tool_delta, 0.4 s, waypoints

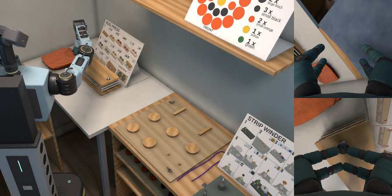R -408 1150 1857, 0 100 -5, 96 1 28, 12, tips 19 -14 109, 19 15 108, -19 6 108, -19 -6 108. L -795 1098 1652, 31 95 4, -95 31 -2, 77, tips 19 47 131, 19 -47 131, -19 -47 131, -19 47 131. Base. Camera 1257, 1 63 78, 100 -1 0

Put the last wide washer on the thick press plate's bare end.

R501500501500498500488t500503498i500497498m500498498r500502498 L500500500500500500501t500500500i500500500m500500500r500500500 B500500500
